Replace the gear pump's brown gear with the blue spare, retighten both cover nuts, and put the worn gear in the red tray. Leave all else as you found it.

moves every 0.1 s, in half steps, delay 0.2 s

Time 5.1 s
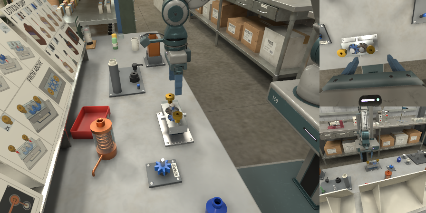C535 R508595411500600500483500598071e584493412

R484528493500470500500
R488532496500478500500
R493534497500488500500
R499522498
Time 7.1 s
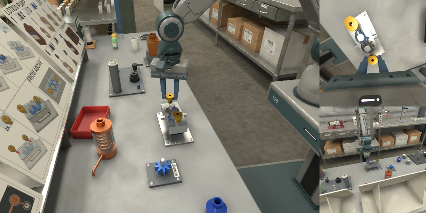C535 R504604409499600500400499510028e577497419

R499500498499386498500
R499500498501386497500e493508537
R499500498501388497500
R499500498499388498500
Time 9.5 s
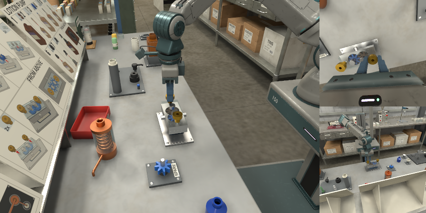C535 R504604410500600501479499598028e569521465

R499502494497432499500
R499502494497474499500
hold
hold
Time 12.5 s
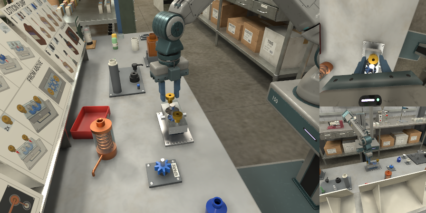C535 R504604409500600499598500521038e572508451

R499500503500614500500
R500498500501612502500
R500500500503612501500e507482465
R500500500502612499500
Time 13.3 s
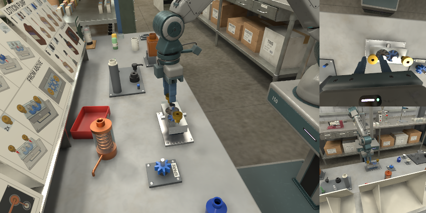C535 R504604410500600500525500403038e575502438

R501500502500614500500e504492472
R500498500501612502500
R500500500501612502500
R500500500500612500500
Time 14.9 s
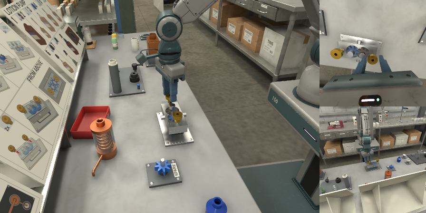C535 R504604410500600500457500590038e578498413

hold
R500500500500500500462
hold
hold
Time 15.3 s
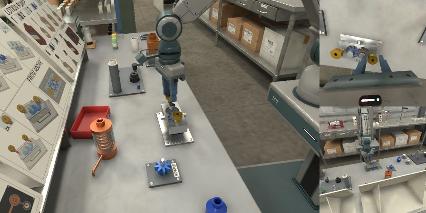C535 R504604409500600500456500590029e578498413

hold
R501500502500490500500
R501500502500450500500
R501500502500410500500
R501500502500390500500
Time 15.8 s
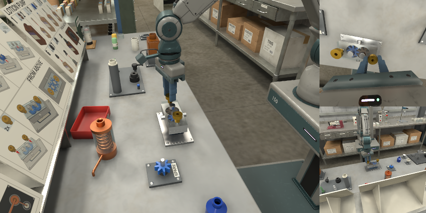C535 R504604409500600500451500587029e578498414

R501500502500386500500
R501500502499386498500
R501500502499388498500e494504536
R500500500499388498500
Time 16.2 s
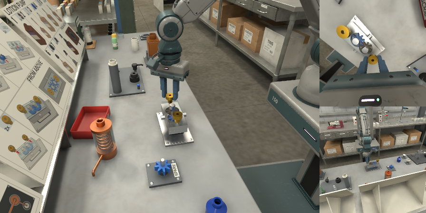C535 R504604409500600500404500527029e577498420

R500500500499386498500
R500500500501386497500
R500500500501388497500
R500500500499388498500e493508537
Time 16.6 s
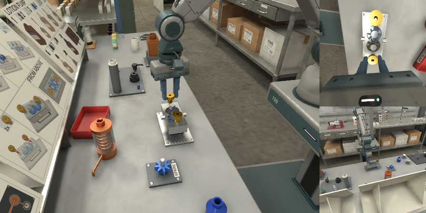C535 R504604409499600500415499448029e577498427

R500500500499386498500
R500502500499386498500
R500502500500386500500
R499502498500386500500
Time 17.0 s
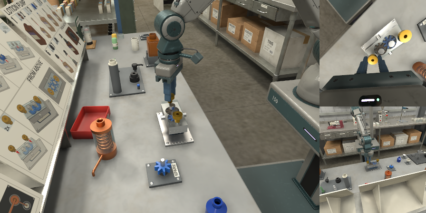C535 R504604409500600500470500405029e576499432

R499502498500388500500e494516539
R499502498499388498500
R499502498499386498500
R501502497499386498500
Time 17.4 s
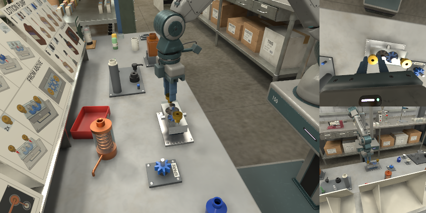C535 R504604410500600500558500418029e574503442

R501502497497386499500
R501502497497386499500e490524541
R501502497499388498500
R501502497499388498500
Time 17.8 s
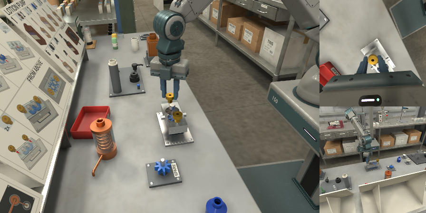C535 R504604410500600500597500477029e574505447

R501502497499386498500e489532540
R502502496499386498500
R502502496499386498500
R502502496499386498500e487536536
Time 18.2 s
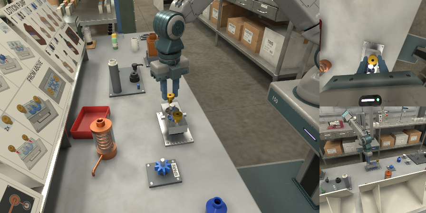C535 R504604410499600500583500555029e572511455

R502502496499386498500
R502502496499388498500
R502502496499388498500
R502502499499388498500e487542529
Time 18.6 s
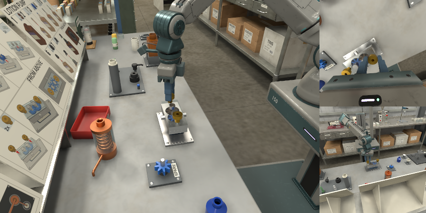C535 R504604410499600500516500599029e570517462

R503502498499398498500e483554534
R502502499499436498500e487544525
R502502499499474498500
hold
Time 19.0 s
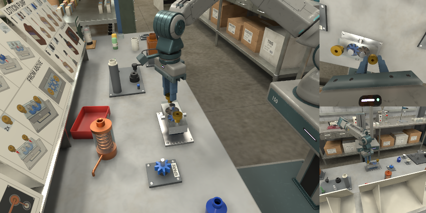C535 R504603410499600500442500581029e568526469

hold
R502502499500502500510
R502502499500502500509
hold
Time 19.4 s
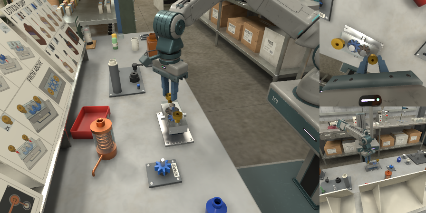C535 R504603410500600500433500574029e567528470

hold
R502500499499506498500
R502500499500544500500
R500500500500586500500e504476483
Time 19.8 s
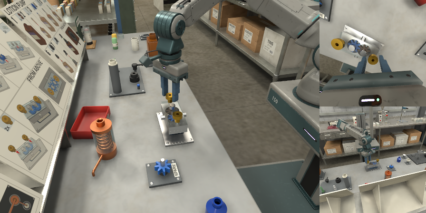C535 R505604410500600500434500575038e567528470

R500498500500608500500
R498500501500612500500
R500498500502612499500e508466471
R499498498500612500500
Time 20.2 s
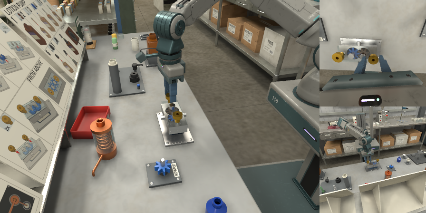C535 R505604410500600500478500598038e568524467

R500500500500612500500
R500500500500612500500e509468469
R500500500502612499500
R500498500502612499500
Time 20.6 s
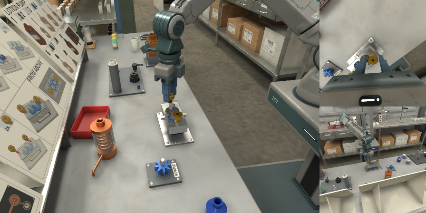C535 R504604410500600500556500583038e570516461

R500498500501612502500e511472468
R500498500501612502500
R499500503500612500500
R500500500500612500500
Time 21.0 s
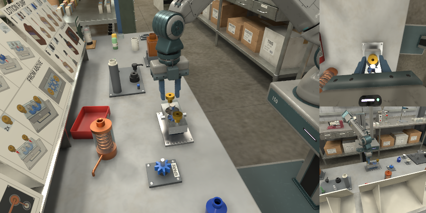C535 R504604409500600500599500516038e572510454

R500500500500612500500
R500500500500612500500e505482466
R500498500502610499500
R501500502502610499500
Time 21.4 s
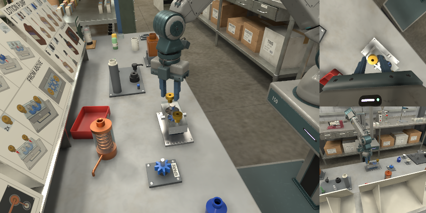C535 R504604410500600500580500439038e574505446

R500500500501612502500
R500500500501612502500e506488468
R500498500500612500500
R499500503500612500500
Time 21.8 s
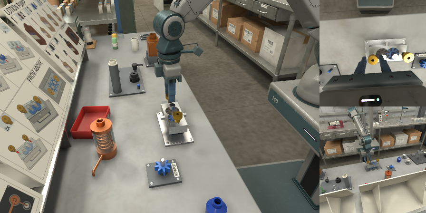C535 R504604410500600500511500401038e575501438

R500500500501612502500
R500498500501612502500
R500498500500612500500e504494472
R500500500500612500500
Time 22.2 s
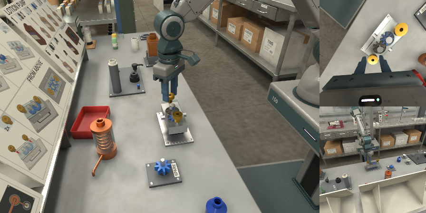C535 R504604410500600500436500424038e576499431

R500500500500612500500
R500500500501610502500
R500500500501610502500
R500500500500612500500e503498475
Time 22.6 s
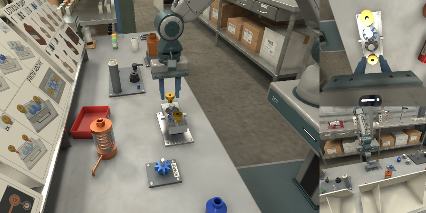C535 R504604409500600500400500494038e577498424

R500498500500612500500
R498500501501604502500
R500500500503566501500
R502500499502526499500
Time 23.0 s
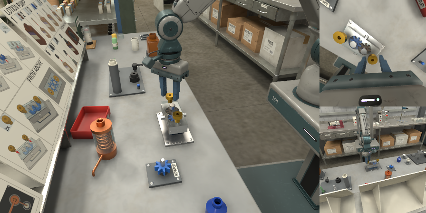C535 R504604410500600500434500575038e578498417

R501500502
hold
R500500500500498500462
hold
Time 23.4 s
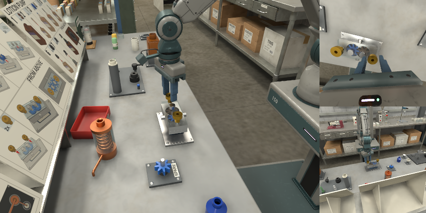C535 R504604409500600500451500587038e577498415

hold
hold
R500500500500494500500
R500500500500456500500
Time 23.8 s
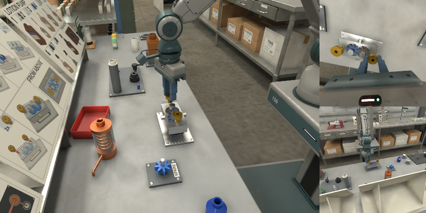C535 R504604409500600500450500587028e577498415

R500500500500414500500
R500500500497392499500e497500537
R500500500499390498500
R500500500499390498500
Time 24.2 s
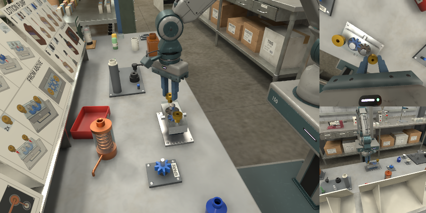C535 R504604409500600501420500560028e577497417

R500500500499388498500
R500500500499388498500
R500500500499388498500e493508537
R500500500499388498500
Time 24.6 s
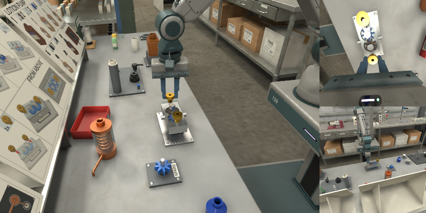C535 R504604409499600500404499474028e577498426

R500500500501388497500
R500500500501390497500
R500500500501390497500
R500500500499388498500e494514539
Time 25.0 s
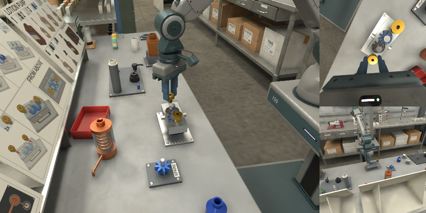C535 R504603410499600500444500417028e576499431

R500500500499388498500
R500500500500388500500
R500502500500390500500
R500502500499390498500e492520540
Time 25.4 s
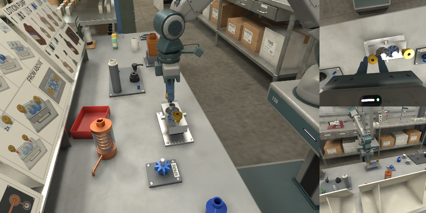C535 R504603410500600500521500402028e575501439

R500502500499388498500
R502502499499388498500
R502502499499388498500e492524540
R502502499499388498500
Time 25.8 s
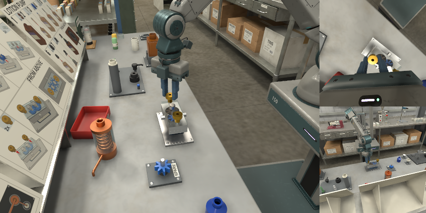C535 R504603410500600500585500448028e574505446

R502502499499390498500
R502502499499390498500
R502502499499388498500e488534541
R502502499499388498500
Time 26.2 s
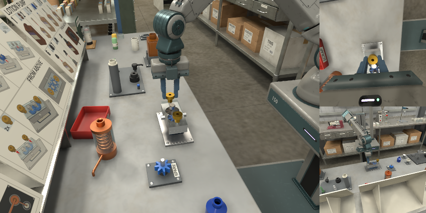C535 R504603410499600500594500534028e572511455

R502502499499388498500
R502502499499388498500
R502502499499388498500e487540532
R502502499499390498500
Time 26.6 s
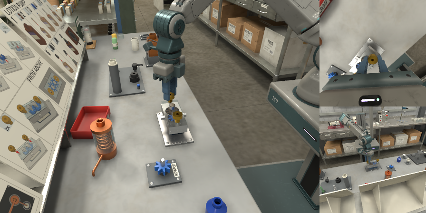C535 R504603410499600500549500587028e570516461

R501502497499390498500
R501502497500388500500e487540525
R502500499500396500500
R502498499499434498500
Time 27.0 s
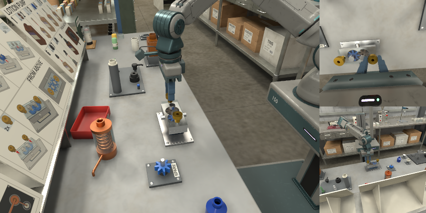C535 R504603410500600500471500596028e568523467

R502496499499474498500
hold
R502498499500500500500
hold
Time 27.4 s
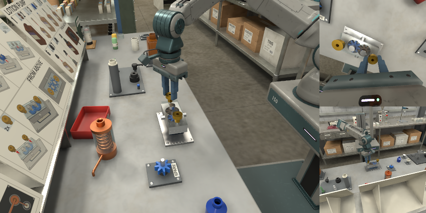C535 R504603410500600500436500577028e567528470

hold
R496474498500502500500
R486454497500506500500
R462460495500518500500
R439484496500532500500
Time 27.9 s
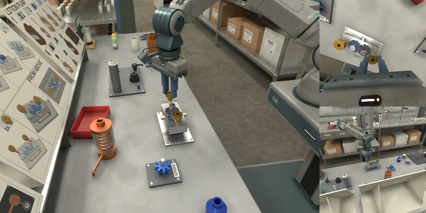C535 R504599410500600500437500577028e567527470

R424500495500538500500e460524459
R424506495501538502500e458530458
R431530496501534502500
R441558496501528502500
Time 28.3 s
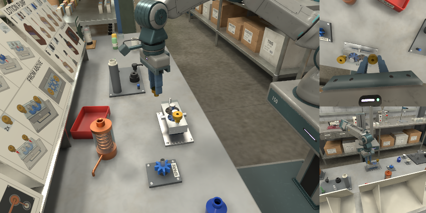C535 R491596409501600500455501589028e562528463

R466584498501518502500
R488592500
R500578500
R502558499
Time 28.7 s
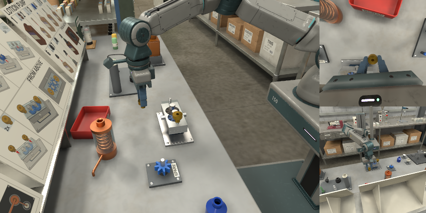C535 R481609408500600500472500596028e554536456

R500538500e494524506
R501526502
R501512502
hold
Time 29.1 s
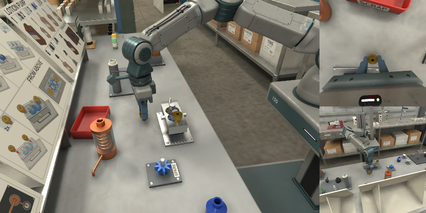C535 R481621408500600500472500596028e552542457

hold
R500500500500500500500
hold
hold
hold
R500500500500500500518
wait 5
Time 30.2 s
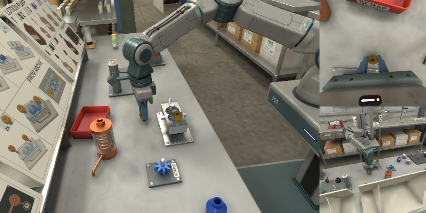C535 R481621408499600500472500596028e552543457

hold
hold
R500496500500510500500
R500488500500534500500
R500474500500562500500
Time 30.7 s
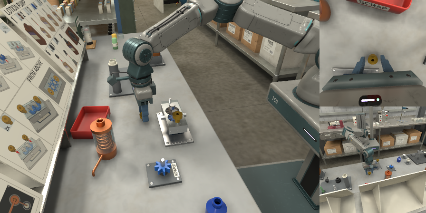C535 R481621408499600500472500596046e552543457

R500460500500590500500
R500452500500606500500e511460484
R500448500500612500500e513460483
R500448500500614500500e513458480
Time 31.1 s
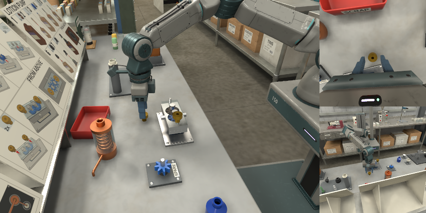C535 R481616408500600500513500599046e553538455

R502450499500616500500e514456477
R505456497500614500500e516456476
R507464493500614500500e515458474
R513470490500614500500e516460473
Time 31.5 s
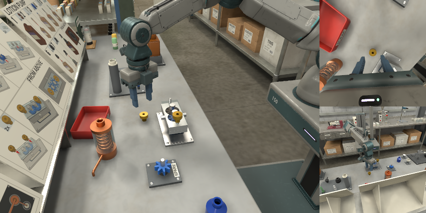C535 R481605408500600500581500558046e556529451

R516476488500614500500e518460472
R518482484500614500500e518462472
R522486482502614499500e519464470
R525492480500614500500e519464467
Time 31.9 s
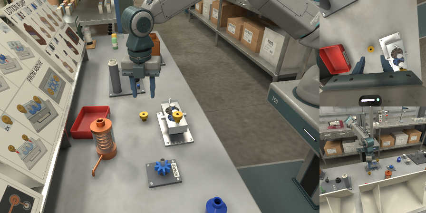C535 R484599406500600500598500480046e560520446

R527496479501614502500e521464466
R527496476501614502500e520466464
R527498476500616500500e520468464
R529498475500616500500e521470461
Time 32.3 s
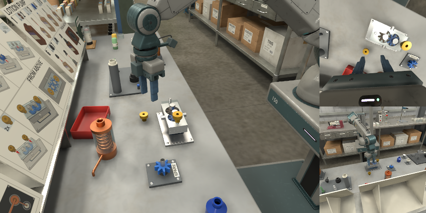C535 R489597402500600500552500414046e564512439

R529500475500614500500
R529500475500614500500
R527500476500614500500
R527498476501614502500
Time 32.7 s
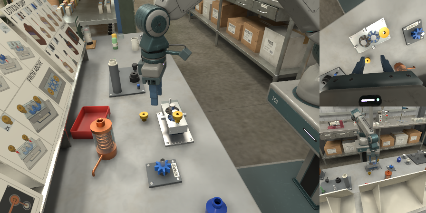C535 R495597395500600500462500408046e570505428

R527498476501614502500e523478465
R529498475501614502500
R528500478500614500500
R527500476498614501500
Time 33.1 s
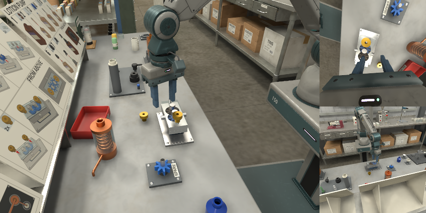C535 R501597390500600501406500466046e575500420

R527502476500614500500
R523502481501614502500e520488468
R517506485501612502500
R512510493500602500500e513496464
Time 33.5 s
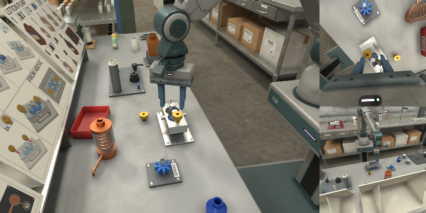C535 R506597386500600500407500537046e578497414

R505510497500578500500e510500456
R502508499502556499500e512504443
R500504500502532499500e511504453
hold
